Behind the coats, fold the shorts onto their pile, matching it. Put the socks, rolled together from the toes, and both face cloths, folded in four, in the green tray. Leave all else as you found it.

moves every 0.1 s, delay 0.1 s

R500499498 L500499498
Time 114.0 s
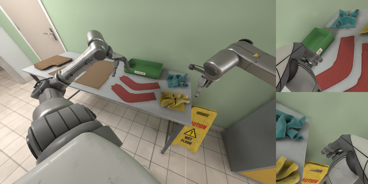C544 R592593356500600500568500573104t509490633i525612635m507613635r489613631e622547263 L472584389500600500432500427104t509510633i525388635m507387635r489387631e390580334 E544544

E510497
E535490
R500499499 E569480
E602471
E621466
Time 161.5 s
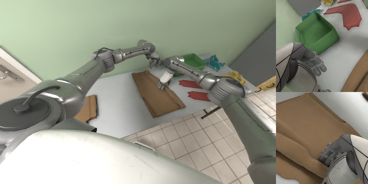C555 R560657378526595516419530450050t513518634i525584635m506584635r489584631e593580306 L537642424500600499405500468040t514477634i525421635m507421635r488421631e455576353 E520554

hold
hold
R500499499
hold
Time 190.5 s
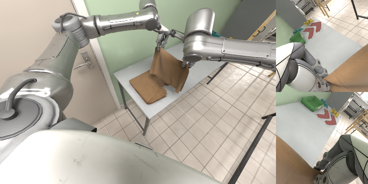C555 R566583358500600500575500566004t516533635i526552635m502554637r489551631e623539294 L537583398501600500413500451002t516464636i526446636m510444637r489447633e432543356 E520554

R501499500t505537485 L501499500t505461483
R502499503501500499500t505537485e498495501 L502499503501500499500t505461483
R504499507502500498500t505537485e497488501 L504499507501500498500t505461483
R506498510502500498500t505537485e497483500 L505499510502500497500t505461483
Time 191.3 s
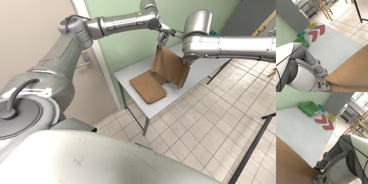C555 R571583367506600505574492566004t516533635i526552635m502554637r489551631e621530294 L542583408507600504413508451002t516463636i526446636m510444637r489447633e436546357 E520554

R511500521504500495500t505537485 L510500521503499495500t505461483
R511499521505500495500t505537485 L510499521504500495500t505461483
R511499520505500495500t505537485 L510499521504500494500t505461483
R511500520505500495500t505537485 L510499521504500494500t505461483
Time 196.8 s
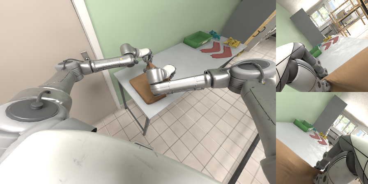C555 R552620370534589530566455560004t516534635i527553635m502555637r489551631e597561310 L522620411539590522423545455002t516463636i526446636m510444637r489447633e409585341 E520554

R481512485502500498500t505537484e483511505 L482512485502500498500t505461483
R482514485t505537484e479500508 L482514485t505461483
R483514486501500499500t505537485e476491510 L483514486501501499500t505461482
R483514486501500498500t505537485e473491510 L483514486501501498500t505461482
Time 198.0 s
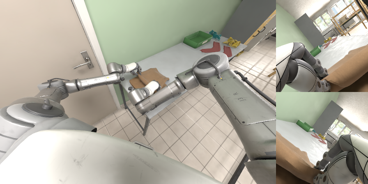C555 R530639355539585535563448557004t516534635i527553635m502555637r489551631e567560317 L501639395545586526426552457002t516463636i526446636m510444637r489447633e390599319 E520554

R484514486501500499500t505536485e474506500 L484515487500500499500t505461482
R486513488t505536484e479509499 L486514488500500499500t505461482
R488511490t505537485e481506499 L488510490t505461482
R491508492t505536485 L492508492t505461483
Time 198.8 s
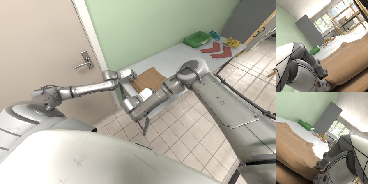C555 R523647349540585535563447557004t516534635i527553635m502555637r489551631e555564317 L493647390546585527427553458002t516463636i526446636m510444637r489447633e385601312 E520554

Rt505536485 Lt505461483
Rt505536485 Lt505461483
Rt505536485 Lt505461482
Rt505536485 Lt505461482
R499499498t505536485 L499499498t505461482
R497500497t505536485 L497500497500500501500t505461483
R495501496499500501500t505536485 L494500496499500502500t505461483
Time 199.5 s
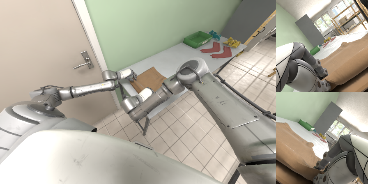C555 R522647349540585535563447557004t516534635i527553635m502555637r489551631e555565317 L493647389546585527427553457002t516463636i526446636m510444637r489447633e385601312 E520554

R493501496499500502500t505536485 L493500496499500502500t505461482
R492501496499500503500t505536485 L492500496499500502500t505461482
R492501496499500502500t505536485 L493501495499500502500t505461482
R494501496499500502500t505537485 L494501496499500502500t505461483
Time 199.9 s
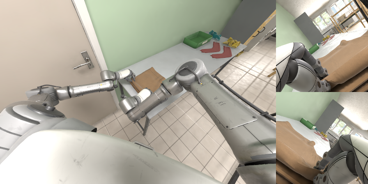C555 R519648348537587534564450558004t516534635i527553635m502555637r489551631e554566317 L489648388543587525425550457002t516463636i526446636m510444637r489447633e382598311 E520554

R496500497t505537485 L496500497t505461483
R498500498t505537485 L498499498t505461482
Rt505537484 Lt505461482
Rt505537484 Lt505461482
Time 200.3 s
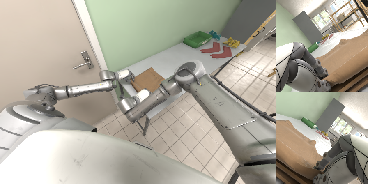C555 R517648347536587533565451558004t516534635i527553635m502555637r489551631e553567316 L488648388542587525425549456002t516463636i526446636m510444637r489447633e382598311 E520554

Rt505537484 Lt505461483
Rt505537484 L500499498500501501500t505461483
Rt505537485 Lt505461482
Rt505537485 Lt505461482
Rt505537485 Lt505461483
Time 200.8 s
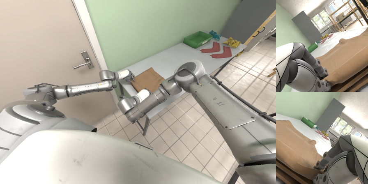C555 R517648347536587533565451558004t516534635i527553635m502555637r489551631e553567316 L488648388542587524424548457002t516463636i526446636m510444637r489447633e381597311 E520554

R501498498499500500500t503530488i495487494m504490494r500505501 Lt504468486i495515493m496509494r500498499
Rt501512495i499506500m504504497r500518503e503501500 Lt501489495i499497499m498495498r500489500
R501498499499500501500t499493499i500519501m502517499r500527503 L500498498499500501500t498510499i502483501m498482500r500479500
R501498499499500502500t498486500i499520500m501520498r500521499e509505499 L500497499499500502500t497516499i502484499m500483500r500476501
R501497499498500502500t497484501i498518499m501518499r500511498 L500496499499500502500t497518500i502480499m499486499r500486499
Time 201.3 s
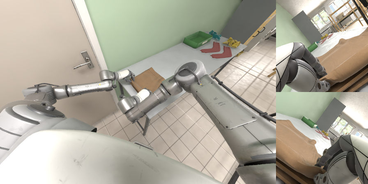C555 R518648347536588532565452559018t516533634i527566636m505567636r489573634e556567316 L488648387541588524424547456016t516466634i524434636m507432636r489430632e381595312 E520554

R500497497498500502500t499492500i498509499m501508499 L500496498499500502500t499508500i501489499m499492499
R498496497498499502500t500499500i499503499 L499496496498500503500t500501500i501495500
R496496496498499503500e506501500 L497495496498500504500m500498500
R496495496497500504500e507500500 L496494495498500505500i500501500
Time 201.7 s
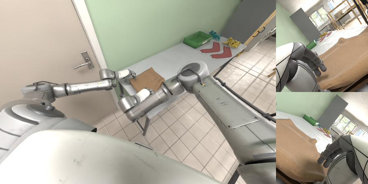C555 R517647346533590529566456561041t514522634i525579635m506579635r489579632e558567316 L487647387538590522422544455041t514478634i525421635m506422635r489421631e381593314 E520554

R495494495496500505500e505494501 L495494494497500506500
R493492494495500506500e502490502 L493493493496500506500
R491491492495500506500e502491502 L491491492496500506500
R490489492495500506500 L491488491496500507500
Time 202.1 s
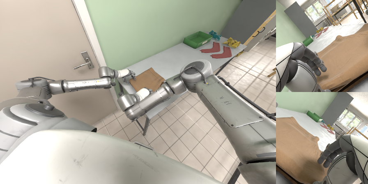C555 R514645344526594524569465563040t514523634i525579635m506579635r489579632e560565317 L484645385530594518419535453040t514477634i525421635m506421635r489421631e378585316 E520554

R490486491494500506500 L491485491496500508500
R492481492494500507500 L492481492496500508500
R494478493494500507500e508481503 L493477493495500509500
R496474496493500508500e508469504 L496473495494500510500
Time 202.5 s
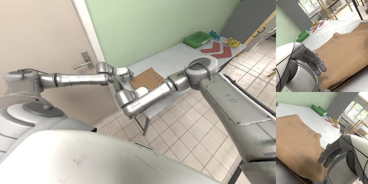C555 R510639341517597516572477565040t514523634i525579635m506579635r489579632e563560318 L480639381520597512416524451040t514477634i525421635m506421635r489421631e376573319 E520554

R498471498492500509500e515470502 L499471497494501510500
R501471500492500509500e520477500 L501471499494501510500
R503474500493500508500e520477499 L503473500495500509500
R504480500494500506500e514481500 L504479500496500508500
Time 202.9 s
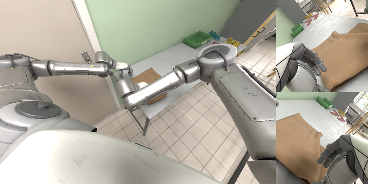C554 R508628340505600505574493567040t514523634i525579635m506579635r489579632e570549318 L479629381506600504413507451040t514477634i525421635m506421635r489421631e378560325 E520554

R503483501496500504500e512486499 L504483501497500506500
R502490500497500503500e508494500 L502490500
R501495500 L501495499499500501500
hold
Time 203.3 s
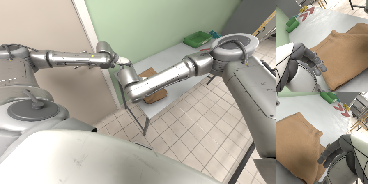C555 R509623341499600499574501567040t514523634i525579635m506579635r489579632e574545318 L479623381500600500413500450040t514477634i525421635m506421635r489421631e380557328 E520554

L501500498
hold
hold
hold
R502500499
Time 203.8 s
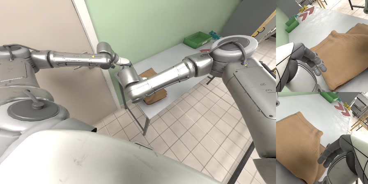C555 R509624341499600499574501567040t514523634i525579635m506579635r489579632e574546318 L479624381500600500413499450040t514477634i525421635m506421635r489421631e381558328 E520554

hold
hold
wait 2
R501499498499499501500
R503500497496497502500e510505498
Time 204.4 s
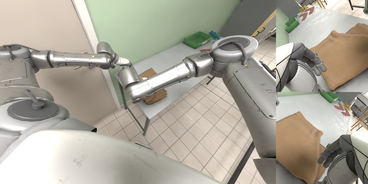C555 R509624341499600499574501567040t514523634i525579635m506579635r489579632e574546318 L479624381500600500413500450040t514477634i525421635m506421635r489421631e381558328 E520554

R505501495492495505500e520513496
R509502494489492508500e530517493
R512502493487489510500e539521489
R516499493486486513500e546524484
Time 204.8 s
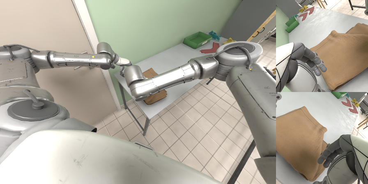C555 R511625339492599486567515573040t514523634i525579635m506579635r489579632e586552315 L479624381500600500413500450040t514477634i525421635m506421635r489421631e381558328 E520554

R521498493487483515500e554529477
R528497494489480517500e559533469
R536495494493478518500e562534460
R544494494498477518500e563534451
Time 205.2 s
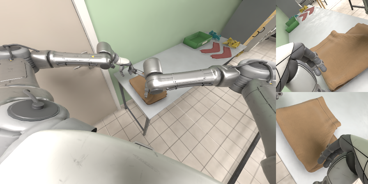C555 R518624336480592468545538581040t514523634i525579635m506579635r489579632e603561307 L479624381500600500413500450040t514477634i525421635m506421635r489421631e381557328 E520554

R551493493503477517500e562532442
R558493492507477514500e557528436
R563494490512477511500e552522430
R566495487516478506500e546515427
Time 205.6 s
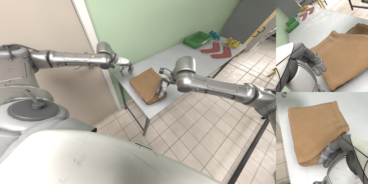C555 R541621333471588462502541591040t514523634i525579635m506579635r489579632e634575277 L479624381500600500413500450040t514477634i525421635m506421635r489421631e380557328 E520554

R567494484518479502500e539508427
R565494482518480498500e532502430
R560494480518481494500e525496435
R554493480517483492500e519491442
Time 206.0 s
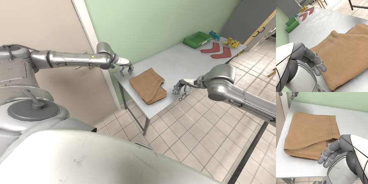C554 R568619328478595477473517595040t514523634i525579635m506579635r489579632e648577248 L479624381500600500413500450040t514477634i525421635m506421635r489421631e380557328 E520554

R546493482515485490500e514488451
R538493484512487490500e510488460
R530493486510489491500e506489468
R521495490507492493500e504491478
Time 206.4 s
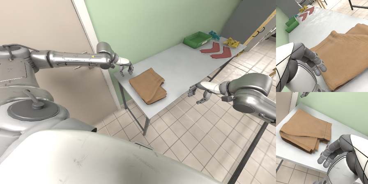C554 R585616323493599493457503590040t514523634i525579635m506579635r489579632e652573233 L479624381500600500413500450040t514477634i525421635m506421635r489421631e380557328 E520554

R513497493504495495500e502494488
hold
hold
R499499500
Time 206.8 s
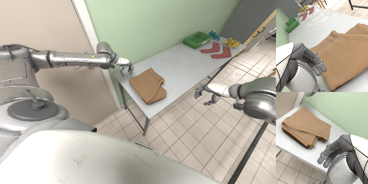C554 R592615320500600500450500586040t514523634i525579635m506579635r489579632e654570225 L479624382500600500413499450040t514477634i525421635m506421635r489421631e380558329 E520554

hold
hold
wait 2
R498499499
hold
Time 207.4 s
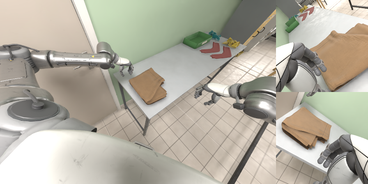C554 R592615321500600500450500586040t514523634i525579635m506579635r489579632e654570226 L479624381500600500413499450040t514477634i525421635m506421635r489421631e380558328 E520554

hold
hold
B500499502
B500493509
B500482521
